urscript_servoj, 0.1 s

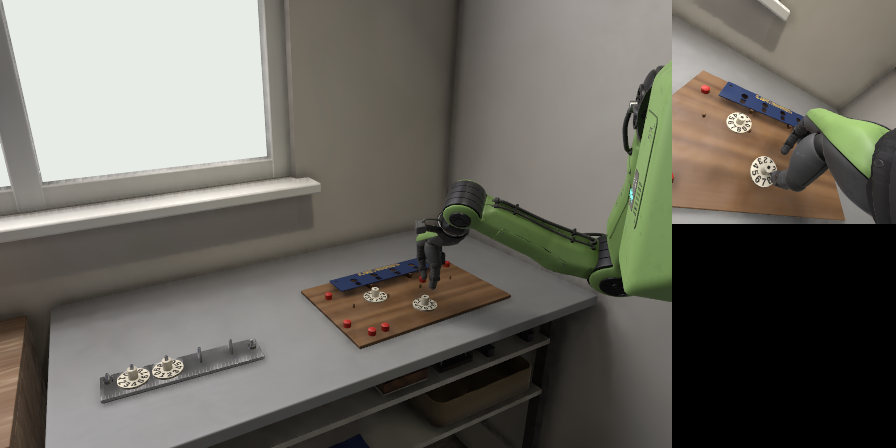R joints -1 31 121 -99 59, 428 -357 75, 0 0 -100, 61 -80 0, 16, tips 15 25 124, 15 69 125, 6 43 74, -10 40 66. Torso joints 660. Base. Camera 201 568 538, 40 -85 -34, -90 -43 -1
servoj([-0.0242, 0.5466, 2.1179, -1.7225, 1.0378])
rq_move(213)
set_thumb([0.015, 0.025, 0.124])
set_index([0.015, 0.069, 0.125])
set_middle([0.006, 0.043, 0.074])
set_ring([-0.010, 0.040, 0.066])
set_torso([0.660])
set_base([0.000, 0.000, 0.0000])

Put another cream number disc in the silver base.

servoj([-0.0369, 0.5443, 2.0984, -1.6833, 1.0290])
set_index([0.015, 0.068, 0.125])
set_ring([-0.010, 0.040, 0.065])
set_base([0.000, 0.000, 0.0002])
